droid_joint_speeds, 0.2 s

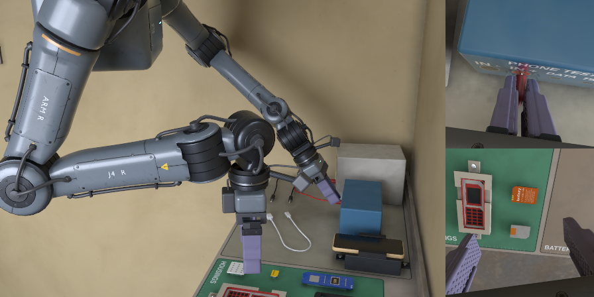R joints -31 -4 -2 135 -18 -104 -162, 245 -203 183, 1 1 -100, -2 -100 -1, 94. L joints 34 52 -77 85 -13 -22 -107, 514 288 54, 54 -19 -82, -33 -94 0, 11. Torso joints 598. Base. Camera 187 -971 623, 2 95 -31, 100 -3 -3

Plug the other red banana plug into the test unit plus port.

[0.02, 0.00, 0.01, -0.01, 0.00, -0.01, -0.01, 0.00, 0.05, -0.07, 0.02, -0.08, 0.01, 0.03, -0.02, 1.00, 0.000, 0.000, 0.000, 0.00]
